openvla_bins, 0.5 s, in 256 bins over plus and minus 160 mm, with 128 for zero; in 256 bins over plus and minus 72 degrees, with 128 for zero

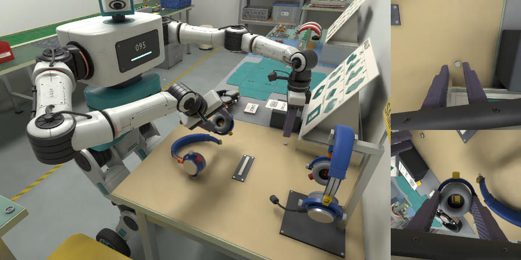R 85 -26 882, 47 23 85, -78 56 28, 60. L 331 3 931, 0 83 56, 27 -54 80, 28. Base. Camera 592, -1 -83 -56

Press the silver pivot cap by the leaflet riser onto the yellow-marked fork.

128 128 128 128 128 128 87 132 135 135 128 128 128 55 128 128 128
